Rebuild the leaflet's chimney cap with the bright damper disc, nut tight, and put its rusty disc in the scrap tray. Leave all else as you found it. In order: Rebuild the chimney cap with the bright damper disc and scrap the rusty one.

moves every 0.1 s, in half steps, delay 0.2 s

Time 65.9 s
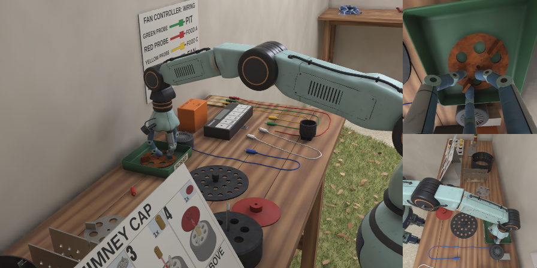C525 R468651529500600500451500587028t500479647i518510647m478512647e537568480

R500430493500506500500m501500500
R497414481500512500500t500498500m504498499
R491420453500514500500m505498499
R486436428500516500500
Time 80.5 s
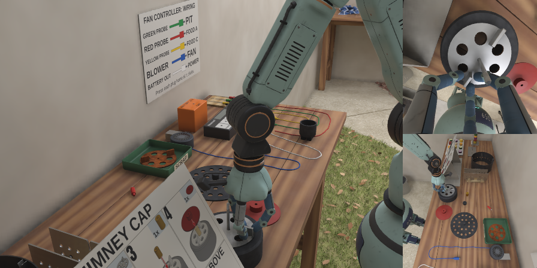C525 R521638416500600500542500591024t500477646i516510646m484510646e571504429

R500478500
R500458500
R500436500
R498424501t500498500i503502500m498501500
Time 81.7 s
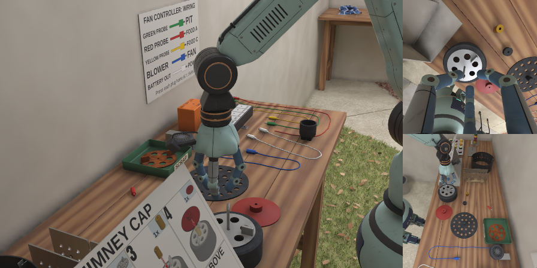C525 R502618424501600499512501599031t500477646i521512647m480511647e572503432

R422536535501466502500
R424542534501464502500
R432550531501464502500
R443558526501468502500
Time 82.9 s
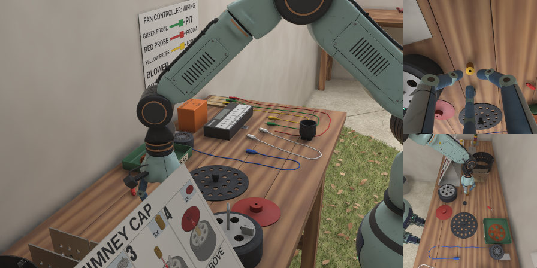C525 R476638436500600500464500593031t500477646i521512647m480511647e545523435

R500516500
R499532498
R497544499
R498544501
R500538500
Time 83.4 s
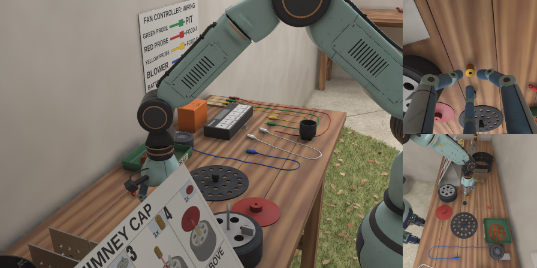C525 R476643435500600500464500593031t500477646i521512647m480511647e543525435

R502528499t500504501i496497500m504498500
R500518500
R500508500t500504500i496497500m504498500
R500502500t500506500i495498500m504497500
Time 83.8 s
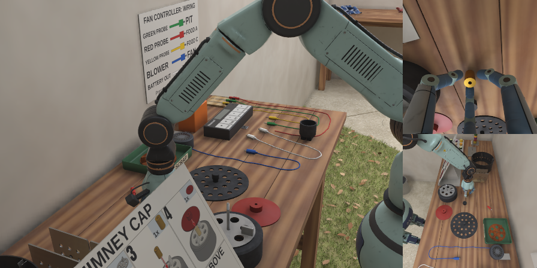C525 R476651435500600500464500593028t500478647i519511647m481511647e540529436

Rt500506500i495498500m504497500
Rt500505500i495498500m505497500
Rt500503498i496498498m504498498
Rt500508496i490494494m511494494
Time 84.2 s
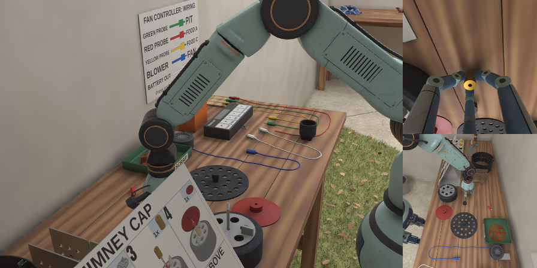C525 R476651435500600500464500593018t500484648i515509647m485509648e540529436

Rt500514492i483490489m518490489
Rt500516492i481489488m519489488
R500500500t500515492
R501488502500496500500t500510495i487493493m513492492
R504466502500490500500
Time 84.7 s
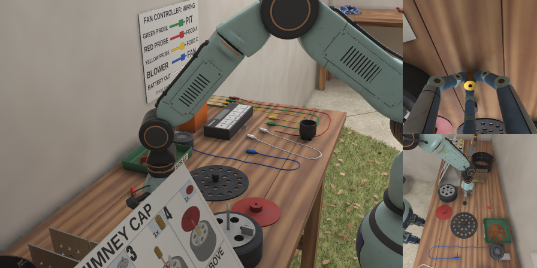C525 R476651435500600500464500593015t500485646i514508646m486508646e540529436

R522446504500474500500
R552436509500450500500
R575430508502434499500t500511494i485492491m515491491
R584432499502428499500t500513494i483491491m517490490
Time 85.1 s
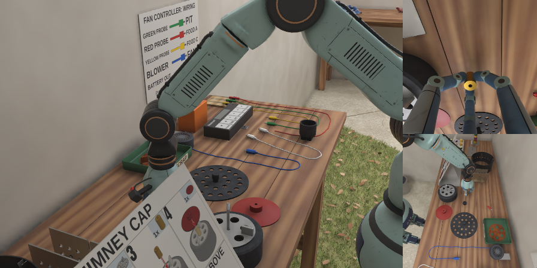C525 R479643436500600500451500587016t500485646i514508646m486508646e547521436

R584434485502426499500t500514493i482490489m519489489
R581434470501424497500
R573436454501426497500m519489488
R564442441499428498500
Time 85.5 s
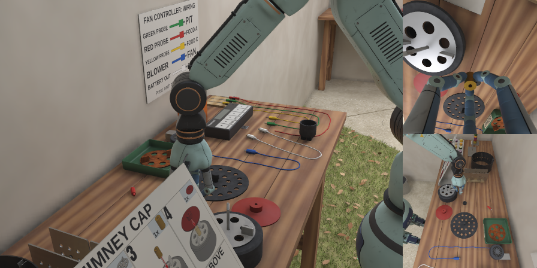C525 R496628435499600501413499549015t500485646i513508646m486508646e565507434

R553454436499434498500
R537470444501448497500
R519484461501468497500
R507494481499486498500
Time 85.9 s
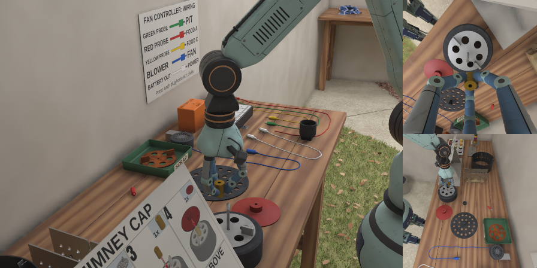C525 R510616422499600501400499497015t500485646i514507646m486508646e579500431

hold
hold
hold
R503502501
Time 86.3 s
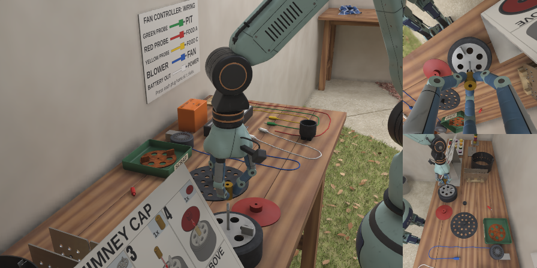C525 R511616420500600500400500491015t500485646i514507646m486508646e580500431

R503504501
R502512499
R500518500
R500522500
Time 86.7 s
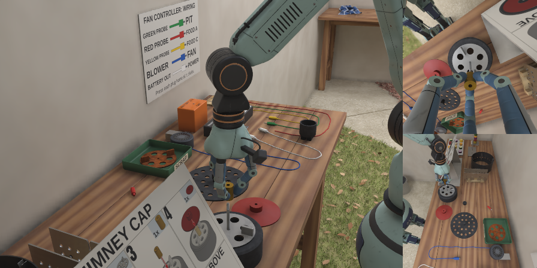C525 R512616420500600500400500491015t500485646i514507646m486508646e579500431

R500522500
R500512500
hold
hold
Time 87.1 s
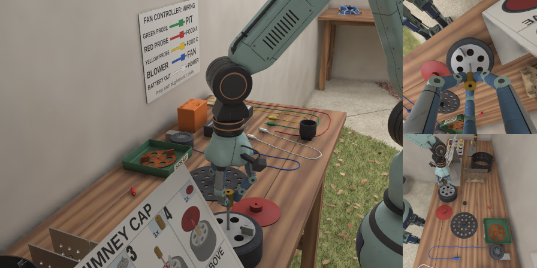C525 R511621420500600500400500491015t500485646i514507646m486508646e577501431

R500516500
R500536500
R500546500
R500546500i481491489
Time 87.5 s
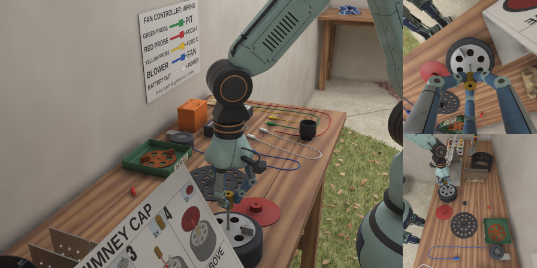C525 R512624420500600500400500491015t500485646i514507646m486508646e574502430

R500542500
R500538500
R500526500
R500516500t500511495i486493492m514491492
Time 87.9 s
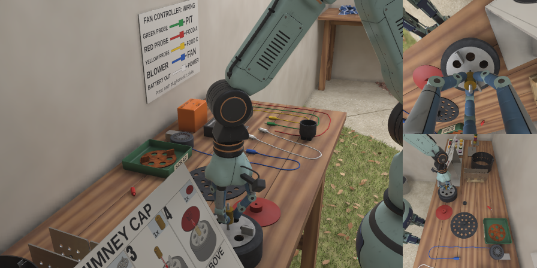C525 R512633420500600500400500491015t500485646i513508646m486508646e568505430

Rt500504499i495498498m505497498
R500498500t500499500i501500500m499501500
Rt500497500i503501500m497502500
Rt500495500i504502500m496502500
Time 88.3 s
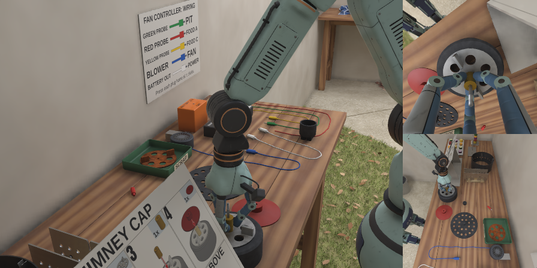C525 R512636420500600500400500491017t500484647i514508646m485508647e566506430

Rt500493500i505503500m495503500
Rt500495500m497502500
hold
R500494500
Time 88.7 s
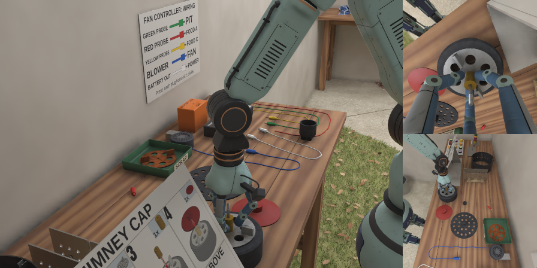C525 R512636420500600500400500491028t500478647i519510646m481511647e566506430

R500472500
R500448500
R500428500
R502422503500496500500t500495500i504503500m496502500
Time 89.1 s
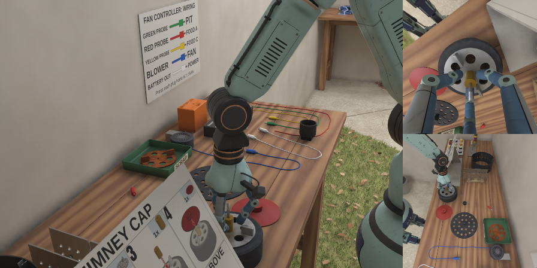C525 R511632420500600500400500491031t500477647i520511647m480511647e571504430

R513438520499484498500
R523464538501472497500
R528500553502466499500t500499500m498501500
R532526558500464500500
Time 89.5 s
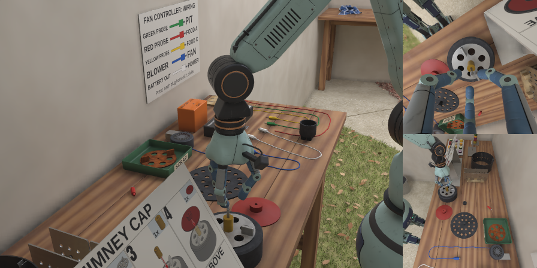C525 R513618423500600500402500483038t500472647i523514647m477513647e581499432

R533542560500462500500
R531546557502462499500
R532548555502462499500
R532548555503462501500
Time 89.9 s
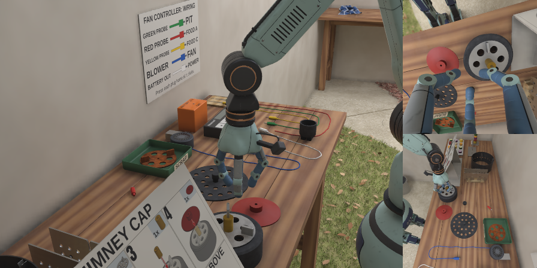C525 R520624435500600499410500456040t500472647i524514647m476514647e582500435

R532546555503462501500
R532542555502464499500
R527534552500468500500
R524526544500474500500
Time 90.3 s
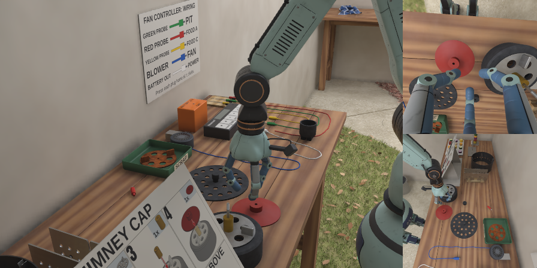C525 R527635449500600500428500431040t500472647i524514647m476514647e578501439

R514512524503486501500
hold
hold
hold
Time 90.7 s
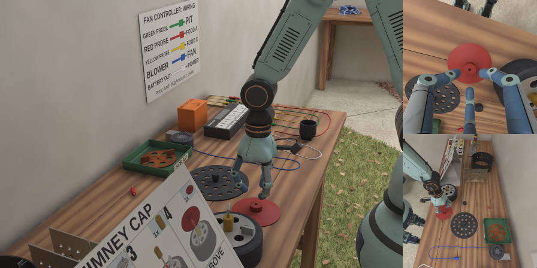C525 R530638455500600500437500422040t500472647i524514647m476514647e577502442

R500516500
R502532499
R501542497
R499542498
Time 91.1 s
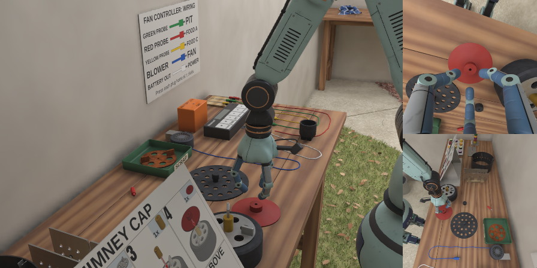C525 R531641455500600500437500422040t500472647i524514647m476514647e574504442

R500538500
R501528502t500505500i496497500m504498500
R500518500
R500510500t500505500i496497500m504498500
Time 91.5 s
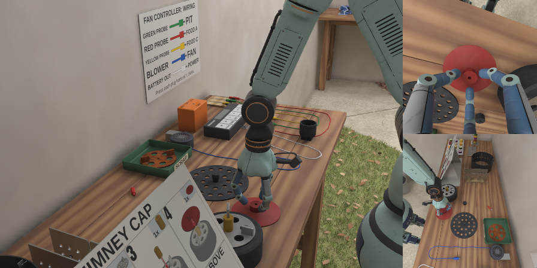C525 R531649455500600500437500422040t500472647i524514647m476514647e567508445

Rt500505500i495497500m504498500
Rt500505500m504498500
Rt500501500i495497500m504498500
Rt500499500i497498500m500500499
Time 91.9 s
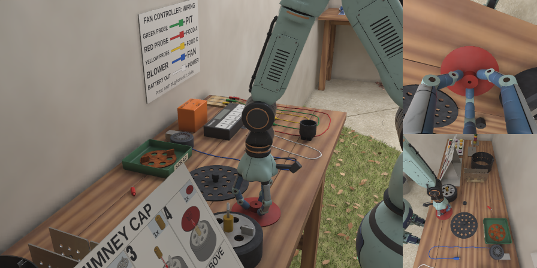C525 R531651455500600500437500422029t500478647i520512647m480511647e566508445

Rt500506498i493496497m507496497
Rt500512495i487493493m513492493
R498498501t500516493i483490490m517490491
R500478500500496500500
R500450500500490500500t500514494i484491492
R499422498500480500500i485491492
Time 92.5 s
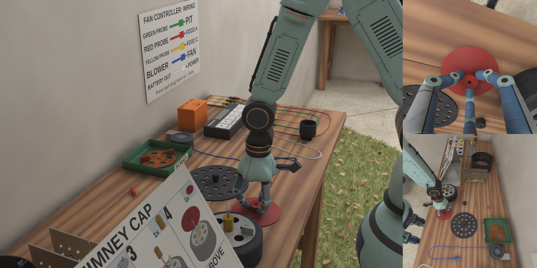C525 R531650455500600500437500422025t500480646i517510646m482511646e567507445

R498402494500470500500
R494396487500464500500
R488396479500462500500
R477410462499464498500
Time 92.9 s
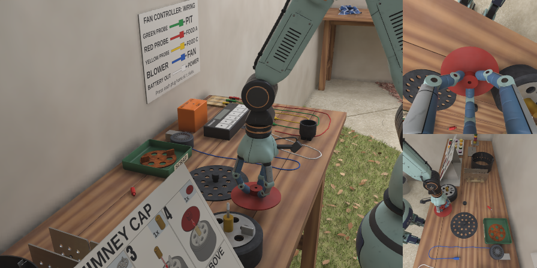C525 R530629453499600500455500411025t500480646i517510646m482511646e584499439

R465422444499464498500
R456452426500462500500
R450480413500462500500
R446502408499462498500
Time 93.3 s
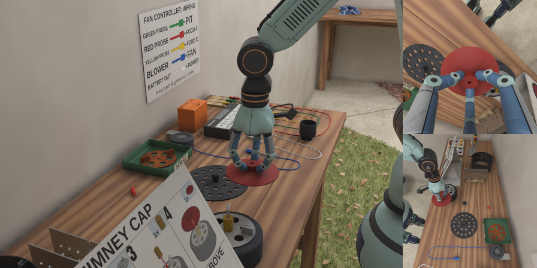C525 R524613442499600501481500402025t500480646i517510646m482511646e592497435

R448512412497466499500
R458514427498470501500
R471510445498478501500
R483504471498488501500
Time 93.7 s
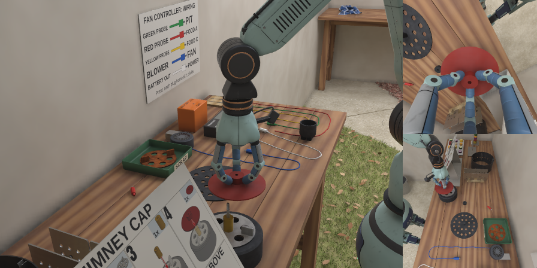C525 R514614425500600501504501400025t500480646i517510646m482511646e583499432

R493502490m516489491
hold
hold
hold
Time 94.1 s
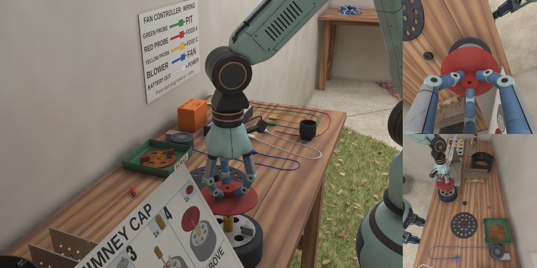C525 R511616420500600500512500401025t500480646i517510646m482511646e580500431

hold
R501500502
R501504502
R501510502
R500518500
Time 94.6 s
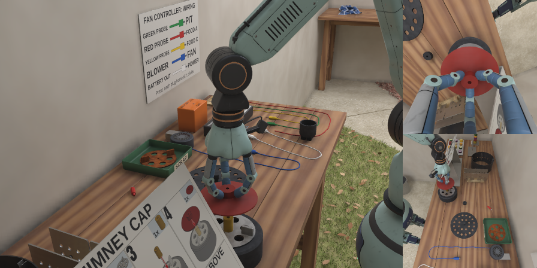C525 R511616420500600500512500401025t500480646i517510646m482511646e580500431

R500520500
R500520500
R500512500
hold
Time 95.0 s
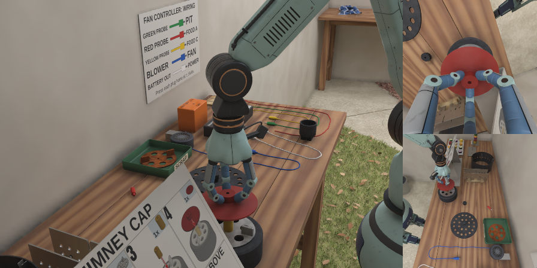C525 R511620420500600500512500401025t500480646i517510646m482511646e577501431

hold
R500512500
R500526500
R500528500
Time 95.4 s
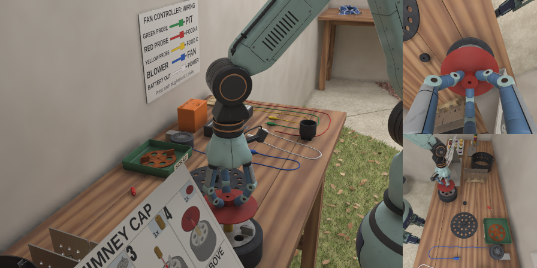C525 R511621420500600500512500401025t500480646i517510646m482511646e576501431

R500522500
R500516500
R500512500t500510496i489493495m512491494
Rt500503498i496498498m504497498
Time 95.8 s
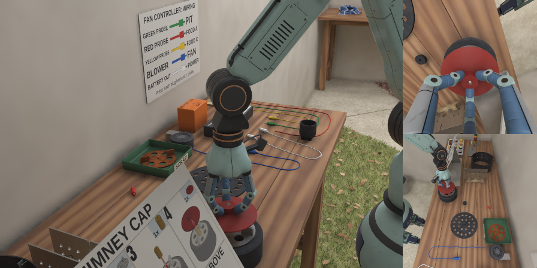C525 R511627420500600500512500401025t500480646i517510646m482511646e573503430

R500498500t500499500i501501500m499501500
Rt500497500i503502500m497502500
Rt500495500i504502500m496502500
Rt500493500i506503500m494503500
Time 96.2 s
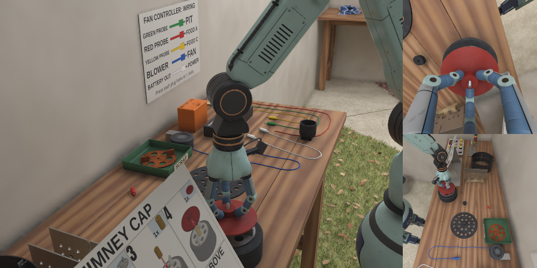C525 R511628420500600500512500401029t500478647i519512646m480512647e572503430

Rt500495500i504502500m497502500
R500496500
R500480500
R501460502500498500500
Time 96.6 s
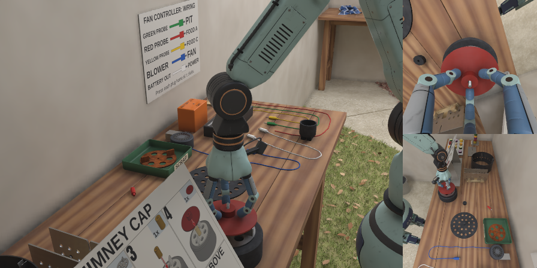C525 R511627420500600500512500401040t500472647i524514646m476514646e573503430

R497448509500492500500
R486448519500482500500
R476478536502474499500
R467508548502470499500
